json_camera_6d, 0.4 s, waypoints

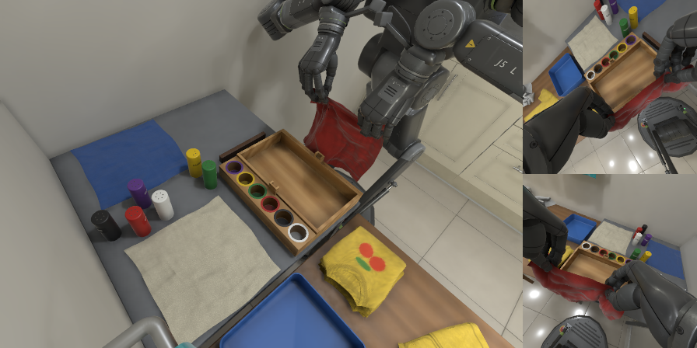R 160 -194 668, 27 74 62, -76 56 -33, 0, tips 14 50 120, 23 57 125, 4 58 125, -13 52 122, -28 54 109. L 249 -113 603, 24 34 91, 76 -65 4, 0, tips 15 -47 121, 17 -59 126, 4 -54 124, -12 -51 122, -28 -53 109. Base. Camera 608, 8 -62 -78
{"right": {"position": [0.160, -0.194, 0.668], "rotation": [0.592, 0.382, -0.710, -0.760, 0.557, -0.334], "gripper": 0.000, "thumb": [0.014, 0.050, 0.120], "index": [0.023, 0.057, 0.125], "middle": [0.004, 0.058, 0.125], "ring": [-0.013, 0.052, 0.122], "little": [-0.028, 0.054, 0.109]}, "left": {"position": [0.249, -0.113, 0.603], "rotation": [-0.607, -0.679, 0.413, 0.757, -0.652, 0.041], "gripper": 0.000, "thumb": [0.015, -0.047, 0.121], "index": [0.017, -0.059, 0.126], "middle": [0.004, -0.054, 0.124], "ring": [-0.012, -0.051, 0.122], "little": [-0.028, -0.053, 0.109]}, "base": [0.000, 0.000, 0.000]}

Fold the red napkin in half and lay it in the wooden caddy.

{"right": {"position": [0.159, -0.195, 0.668], "rotation": [0.591, 0.381, -0.711, -0.761, 0.557, -0.333], "gripper": 0.000, "thumb": [0.019, 0.070, 0.109], "index": [0.020, 0.039, 0.117], "middle": [0.005, 0.048, 0.121], "ring": [-0.013, 0.052, 0.122], "little": [-0.028, 0.054, 0.109]}, "left": {"position": [0.249, -0.112, 0.603], "rotation": [-0.607, -0.679, 0.414, 0.757, -0.653, 0.039], "gripper": 0.000, "thumb": [0.019, -0.068, 0.109], "index": [0.020, -0.039, 0.117], "middle": [0.005, -0.048, 0.122], "ring": [-0.012, -0.052, 0.122], "little": [-0.028, -0.053, 0.109]}, "base": [0.000, 0.000, 0.000]}
